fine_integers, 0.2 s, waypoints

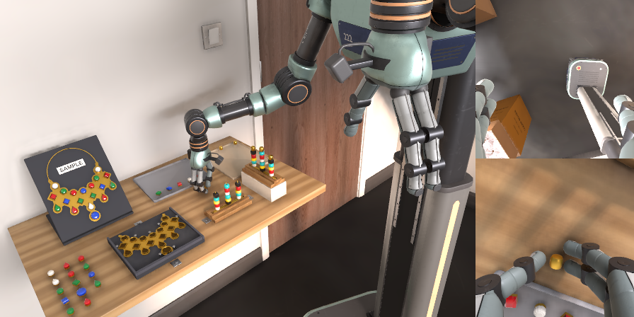R 465 -355 17, 0 0 -100, 68 73 -1, 19, tips 0 -19 146, 12 18 146, -12 17 146. L 349 384 496, 0 0 -100, 0 -100 0, 126, tips 0 75 145, 12 -74 147, -12 -74 147. Base. Camera 630 745 739, -22 -84 -49, -95 29 -8
46461,-35547,1680,-11548,-29186,91,1889,0,-1855,14561,1152,1752,14634,-1152,1735,14622,34935,38401,49553,31412,1,-36,12610,0,7514,14545,1151,-7407,14654,-1152,-7407,14654,0,0,0

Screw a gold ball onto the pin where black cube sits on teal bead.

46452,-35531,1681,-11451,-29231,87,804,0,-1161,14567,1151,1159,14637,-1152,1241,14624,34935,38383,49556,31416,-1,-17,12610,0,7514,14545,1151,-7407,14654,-1152,-7407,14654,5,-3,-3
